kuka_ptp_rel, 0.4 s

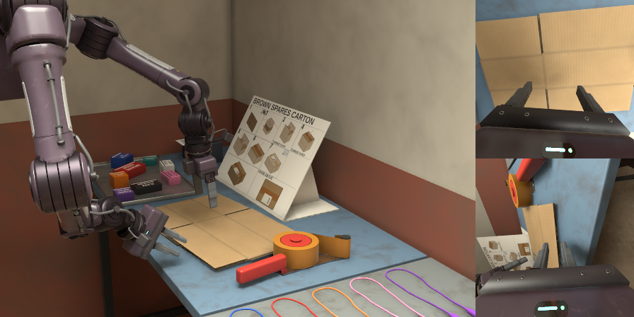R joints -3 28 -72 88 53 -26 -57, 389 -99 873, 82 2 -57, -57 -2 -82, 24. L joints 68 9 -104 55 -58 -14 129, 550 54 914, 13 0 -99, -12 -99 -2, 90. Torso joints 940. Base. Camera -203 -1346 1511, 50 82 -30, 85 -52 -1

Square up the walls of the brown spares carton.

R: PTP_REL {A1 0.00, A2 -0.03, A3 0.00, A4 -0.08, A5 -0.02, A6 0.04, A7 0.04}
L: PTP_REL {A1 -3.20, A2 -3.02, A3 2.17, A4 -7.89, A5 1.31, A6 -0.38, A7 3.83}
